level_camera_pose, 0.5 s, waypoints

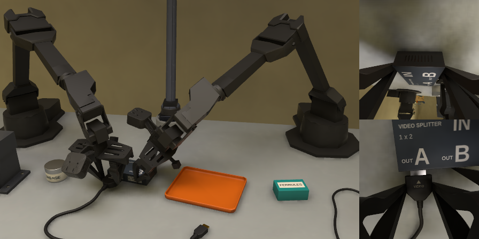R -181 483 742, 9 98 16, 93 -2 -36, 39. L -100 480 778, -52 80 30, -45 4 -89, 66. Camera 503, -1 40 92, 100 2 0
R455621435509598516593498464039 L475620445448580530455504411066

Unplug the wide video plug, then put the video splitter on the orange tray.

R451620428508599512593496463034 L475621446450581532450503413060
